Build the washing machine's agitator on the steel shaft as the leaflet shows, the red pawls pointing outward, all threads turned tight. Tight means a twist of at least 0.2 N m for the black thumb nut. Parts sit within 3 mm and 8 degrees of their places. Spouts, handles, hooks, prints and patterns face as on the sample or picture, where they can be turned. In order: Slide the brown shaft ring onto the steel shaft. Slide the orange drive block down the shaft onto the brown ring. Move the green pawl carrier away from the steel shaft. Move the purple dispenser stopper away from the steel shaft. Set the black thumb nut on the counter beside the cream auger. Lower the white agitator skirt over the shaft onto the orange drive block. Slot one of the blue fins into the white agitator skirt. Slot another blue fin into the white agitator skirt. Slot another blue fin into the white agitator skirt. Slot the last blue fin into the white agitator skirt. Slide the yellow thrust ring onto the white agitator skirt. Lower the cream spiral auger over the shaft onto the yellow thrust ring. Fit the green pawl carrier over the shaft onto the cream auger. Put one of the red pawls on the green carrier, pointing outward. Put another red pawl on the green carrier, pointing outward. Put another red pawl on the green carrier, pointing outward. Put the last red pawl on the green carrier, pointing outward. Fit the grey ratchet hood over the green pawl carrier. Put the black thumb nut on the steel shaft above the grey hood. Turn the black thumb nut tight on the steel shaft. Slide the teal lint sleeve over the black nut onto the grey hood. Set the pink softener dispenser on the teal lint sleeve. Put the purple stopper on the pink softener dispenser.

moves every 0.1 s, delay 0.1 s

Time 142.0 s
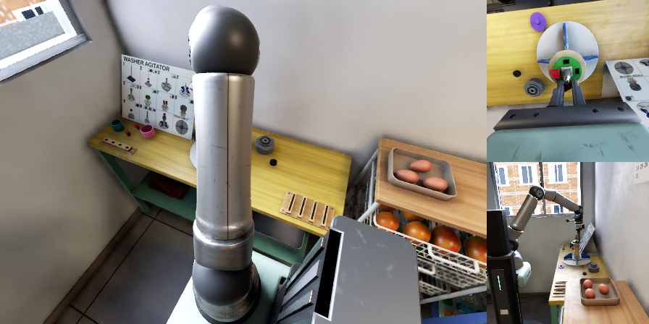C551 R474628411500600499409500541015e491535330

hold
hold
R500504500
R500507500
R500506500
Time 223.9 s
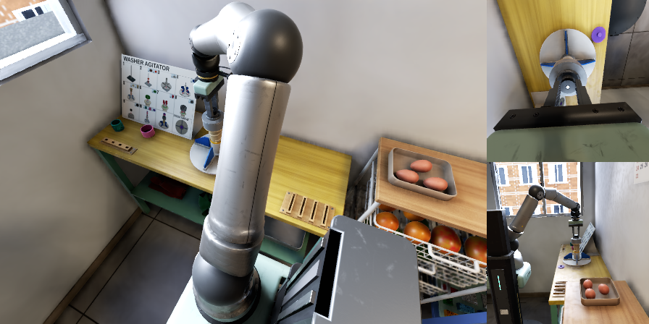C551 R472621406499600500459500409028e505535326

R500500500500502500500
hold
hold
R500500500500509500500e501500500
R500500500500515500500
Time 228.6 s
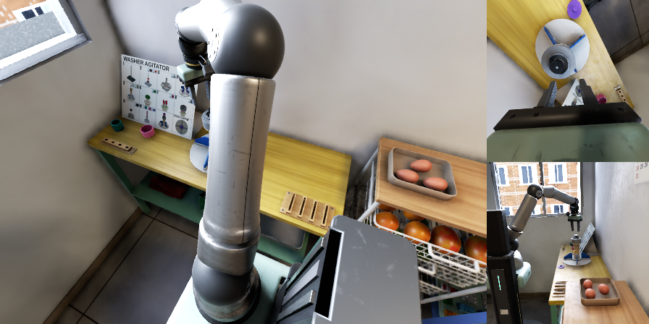C551 R459613411496600506417500444045e496534328

R446519520509500506500
R444520520510500506500e484513520
R443519520510499506500
R444519520509499507523
R444519520509500507500
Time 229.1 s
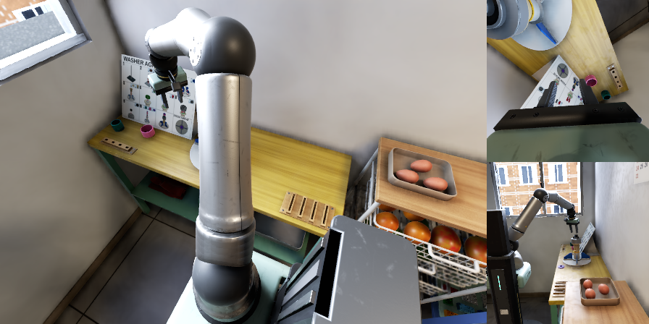C551 R429624422485596522418500443045e486542339

R444519520509500506500
R444519520509499506500
R444519520509499507500
R444518521510500507500e468525515
R444518521510500506500
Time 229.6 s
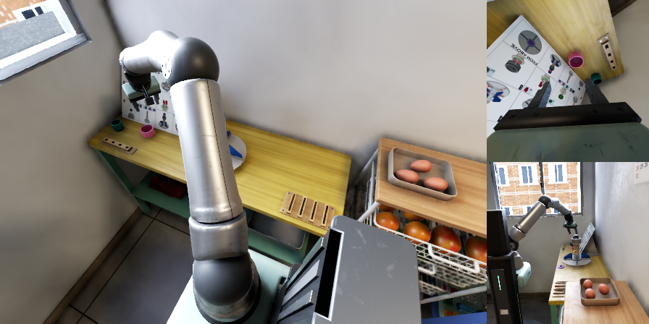C551 R401633432475590535418500443068e473551347

R445518520509500506500
R445519520509500507500
R444518520510499507500
R445518520510499506500
R447519519508500506500
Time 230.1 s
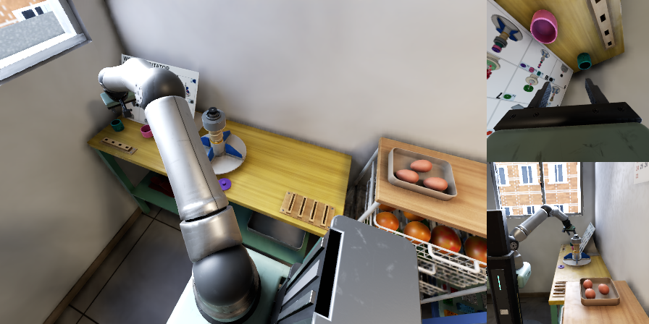C551 R371643444465580549418500442068e452569353

R452522517507500505500
R466527513505500503500
R481530508503500502500
R493525505
R497517502
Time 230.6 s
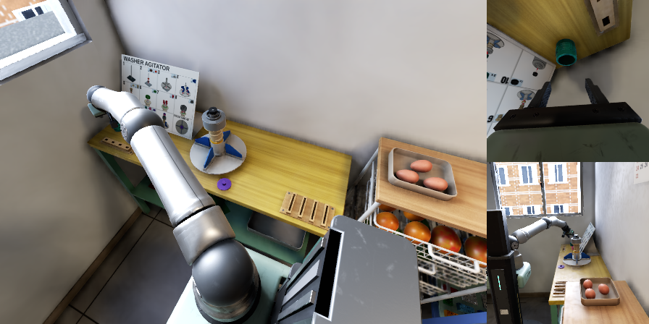C551 R349658451459572557419500442068e434597354

R500508501
hold
hold
hold
R500507500
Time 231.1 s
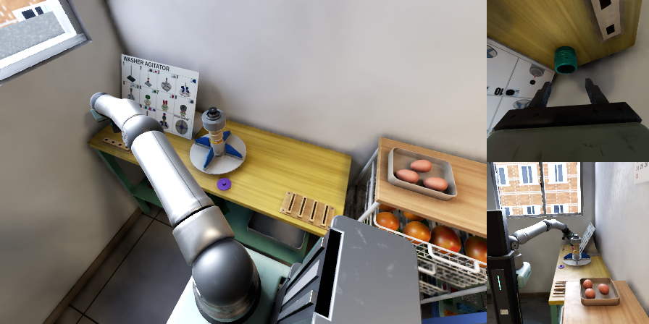C551 R349661452459571557419500442068e434599355

R501514500
R500519500
R500519500
R500517500
R500511501
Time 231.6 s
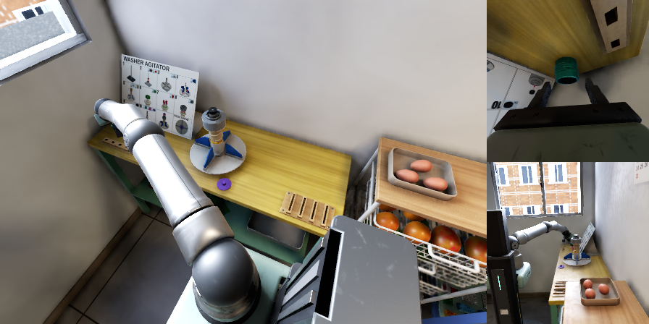C551 R349669452459571557419500442068e433604355

R500505500
R500502500
hold
R500500500500500500471
hold
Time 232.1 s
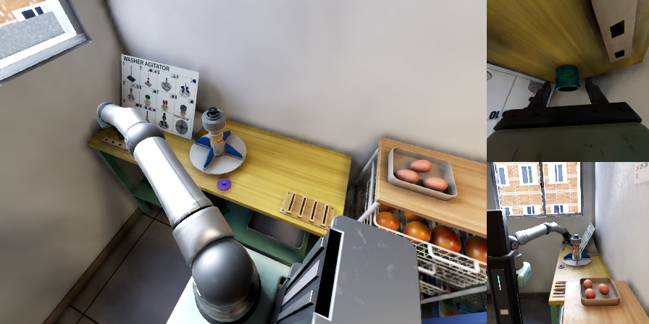C551 R349671452459571557419500442068e433605355

R500500500
hold
hold
R500500500500500500495
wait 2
R500492500
R502482499
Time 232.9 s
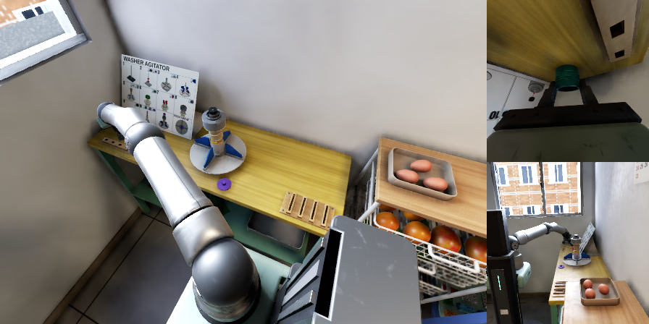C551 R349671452459571557419500442044e433605355

R508472497e512469502
R517468494
R530468490
R541471486
R548474484
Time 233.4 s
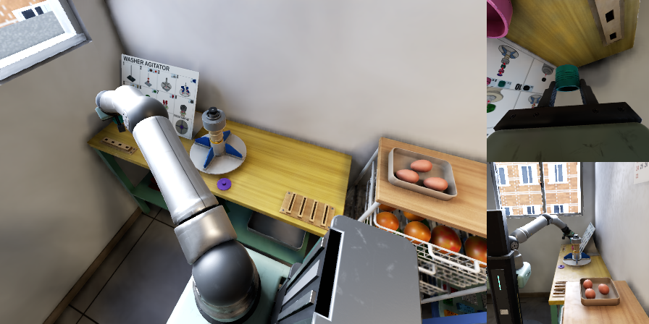C551 R361654447459571558419500442044e443578354

R550475483
R550475483
R549475483
R549475483
R549475483
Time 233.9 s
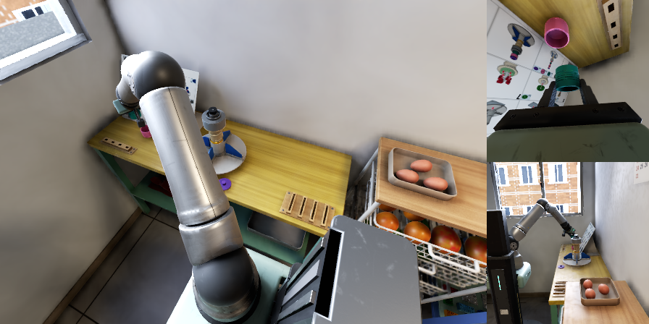C551 R389640438459571558419500442044e462551344

R549475483
R549475483
R548475483
R548475484
R549475484
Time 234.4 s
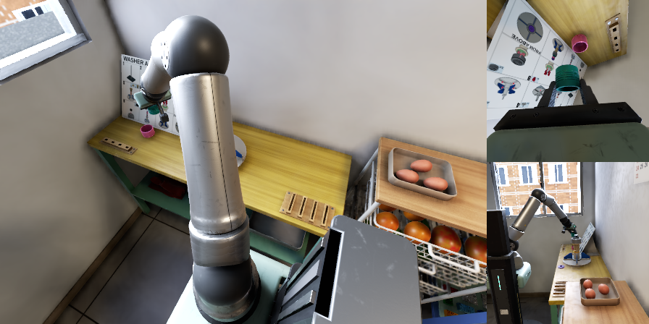C551 R415626428459571558418500442044e485536332

R549475484e553487478
R548475484
R547475485
R547474484e538492467
R549474484e531491462
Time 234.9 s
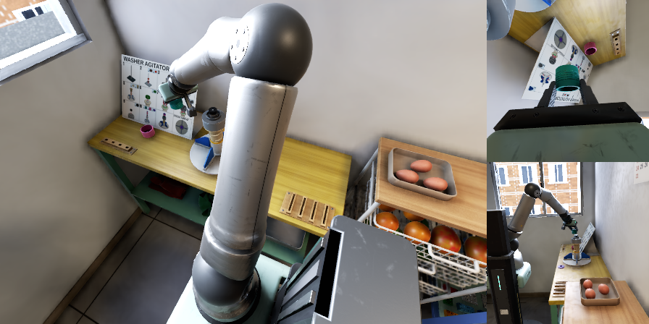C551 R439614419459571558418500442044e506531320

R548474484e530494463
R547474485
R542478487
R537484489
R527498492
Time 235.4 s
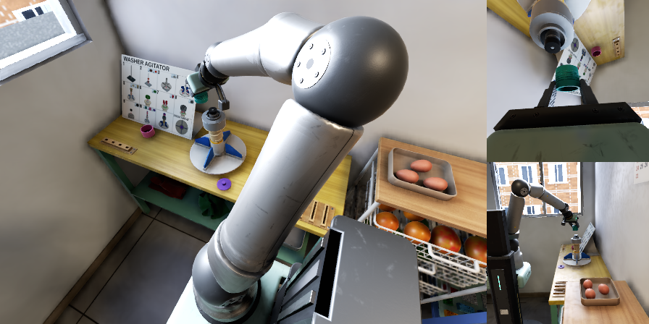C551 R464602410459571557419500442044e522529301

R517510495
R508515498e503501501
R504514499e497499503
R501508500e497500502
Re499500501
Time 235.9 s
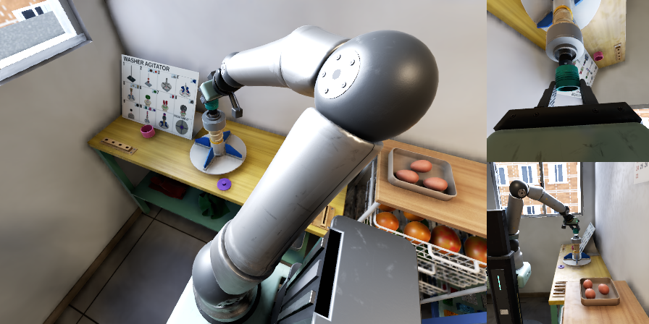C551 R471608408459571557419500442044e527530298

hold
R500500500
hold
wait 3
Re490495498
Re482492497
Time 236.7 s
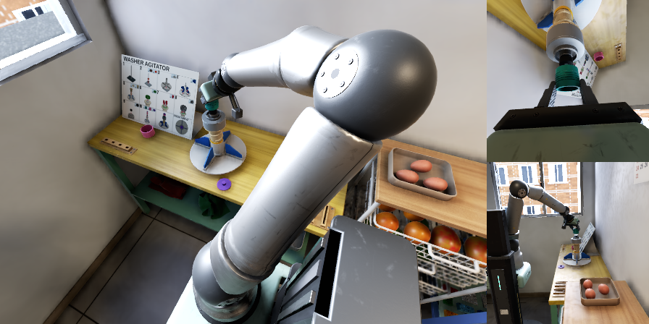C551 R471608408459571557419500442044e527530298

Re481492497
Re482493497
Re482493498
Re481493498
Re480493498
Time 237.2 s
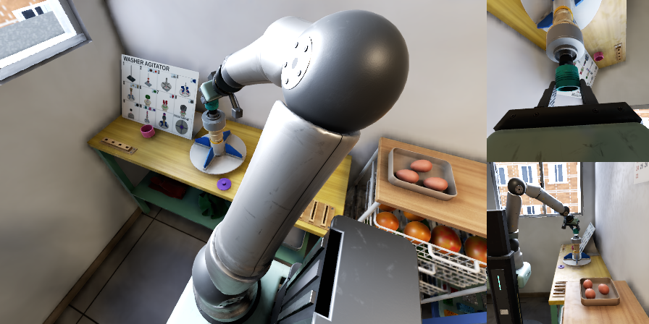C551 R471608408459571557419500442044e515525296

Re479494498
Re478494499
R502500498e481495497
R505500493
R509500488
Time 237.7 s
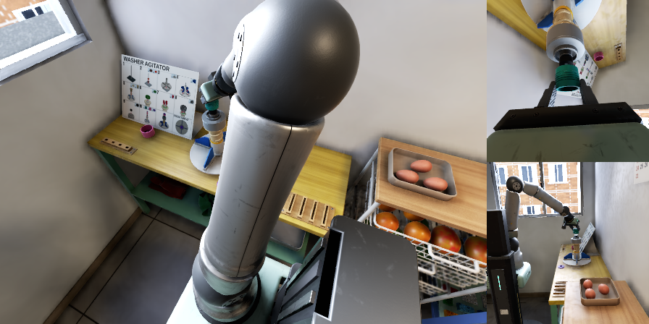C551 R471608407459571557419500442044e506522294

R510500485
R510500485
R510500485e474495487
R510500485e460495490
R509501485e454497493
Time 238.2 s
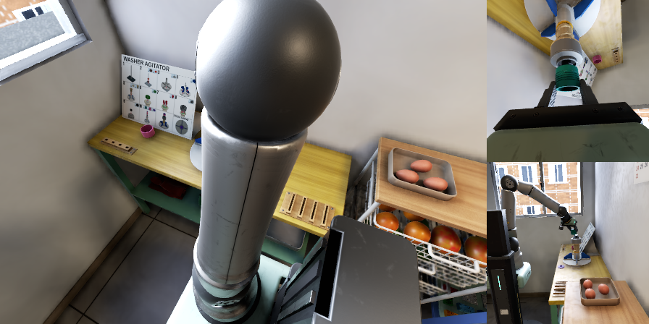C551 R476607400459571557419500442044e499520288

R511501486e458499496
R510499485e468500495
R511500485e479501494
R510500485e486501493
R510500486e490501493
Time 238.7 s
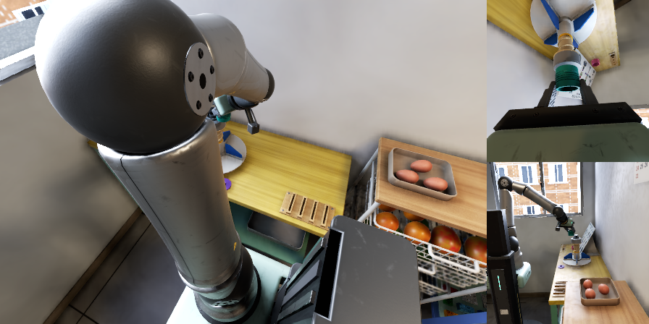C551 R482608391459571558419500442044e477520284

R510500486e492500493
R510500485e493500494
R510500485
R511500486
R511501485
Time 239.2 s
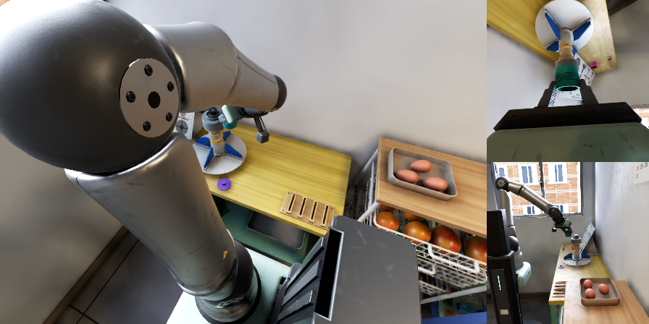C551 R488608383459571557419500442044e473520281

R510501485
R510500486e497501494
R510500486e498501494
R510500485
R510500485
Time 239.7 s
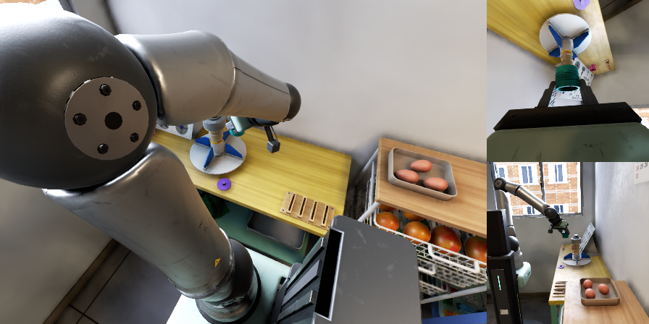C551 R494607375459571557419500442044e470521278

R511500485
R511500486
R510500486
R510500485
R510500485e493501502
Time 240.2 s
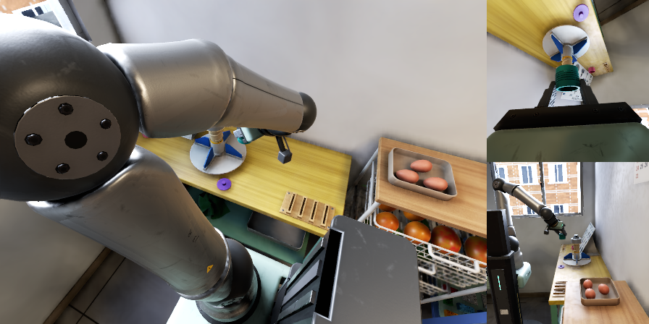C551 R499607367459571557419500442044e467521277

R510500485e492502504
R510501486e495501503
R511501485
R511500485
R510500486
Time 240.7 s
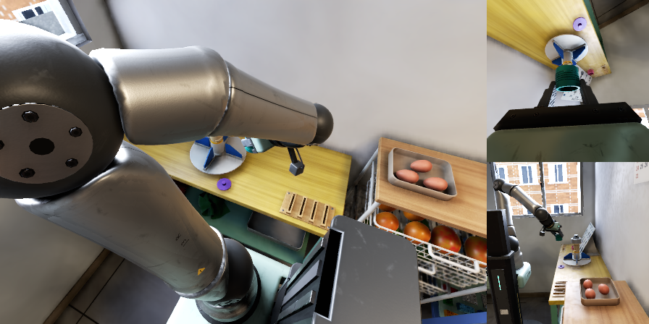C551 R505608358459571557419500442044e465522278

R510500486
R510500485
R510500485
R510500486
R510500486
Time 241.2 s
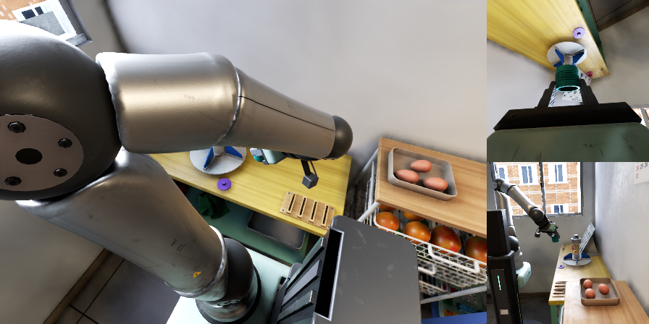C551 R510608350459571557419500442044e465522278

R511500485e501500504
R511500485
R510500486
R510500486
R510500485
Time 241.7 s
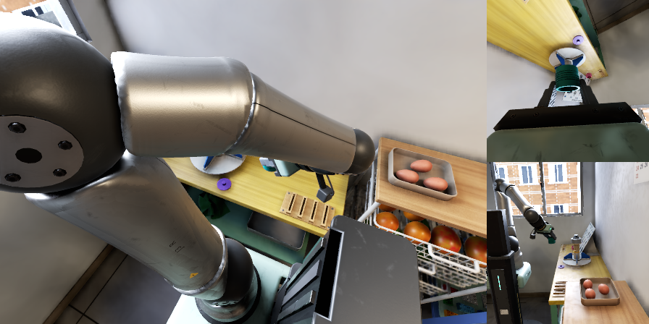C551 R516607342459571557419500442044e467521279

R510500485
R510500485
R511500486
R511500486
R511500486
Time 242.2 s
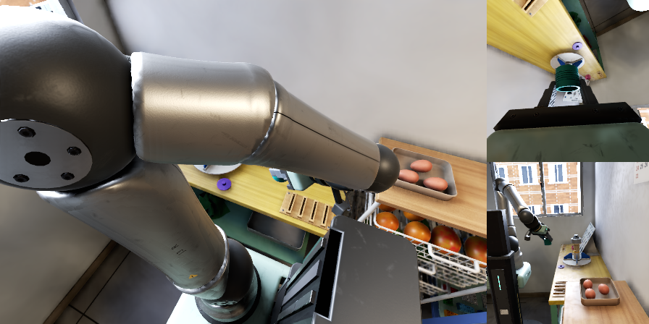C551 R522607333459571557419500442044e471521279

R510501485
R510501485e507499504
R510500486
R510500486
R510500485
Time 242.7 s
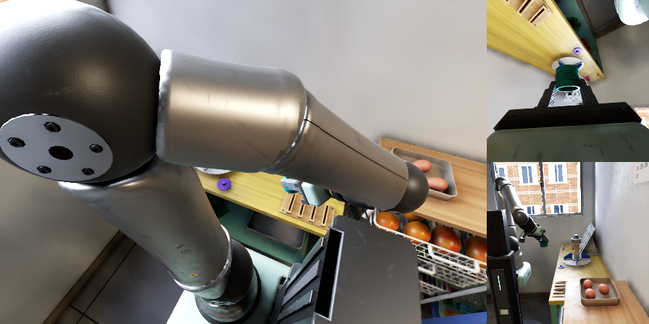C551 R527608325459571557419500442044e475520279

R510500485
R511500485
R510500485
R509500488
R505500493
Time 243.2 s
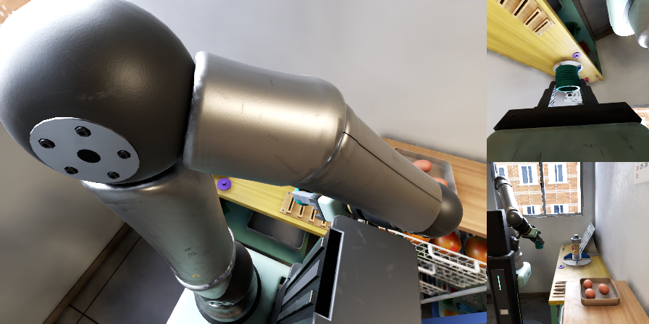C551 R533607317459571557419500442044e480519279

hold
hold
R500501501e500500504
Re501500505
R500501500
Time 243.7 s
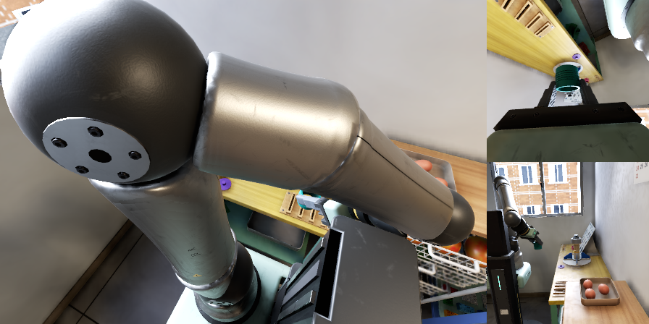C551 R534608316459571557419500442044e480519280

hold
hold
hold
R495500507
R490500515e490501496
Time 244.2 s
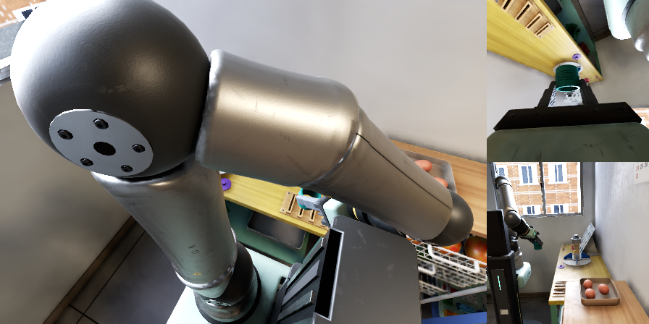C551 R533608317459571557419500442044e480520280

R483499523e485501492
R478498531e483502490
R473499539e483502486
R470499544e485503485
R468498546e488503490
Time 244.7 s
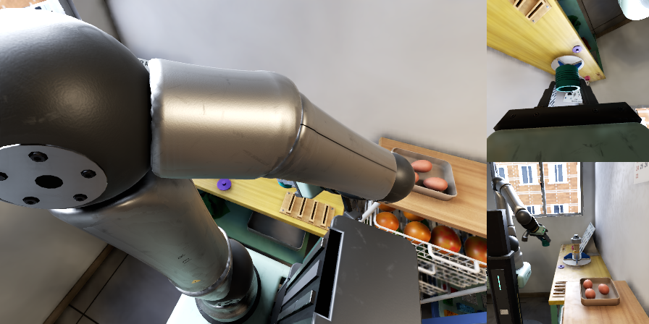C551 R522608333459571557419500442044e473520276

R467498547e491502495
R467498547e495501497
R468498546e500500499
R468498547e506499502
R468498547e510498505
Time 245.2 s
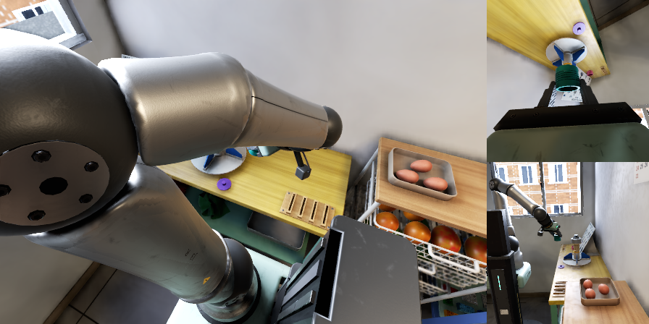C551 R503607361459571557419500442044e470521273

R468498547e514497509
R467499547e519497513
R467499548e523497516
R468498548
R469498547
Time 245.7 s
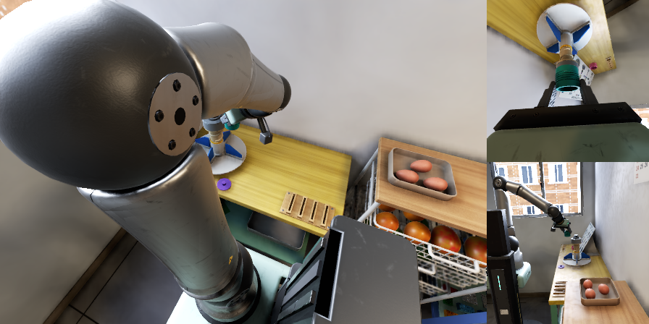C551 R487606385459571557419500442044e478520278

R470500544
R473502538
R479503531
R486503521
R491502513
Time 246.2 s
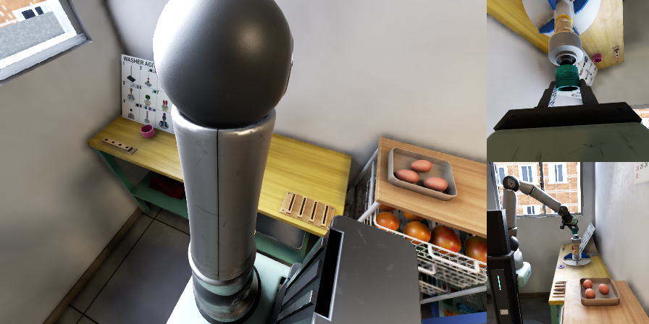C551 R473607405459571557419500442044e494521292

R496500507
hold
R500500500
hold
hold
hold
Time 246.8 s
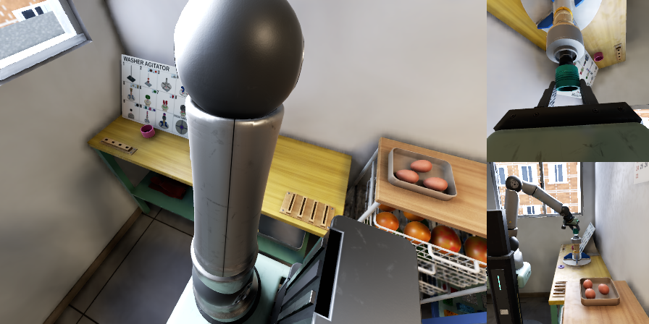C551 R471608407459571557419500442044e496521295

hold
R500504500499500501500
R500508500
R500512500
R500514500
R500512500
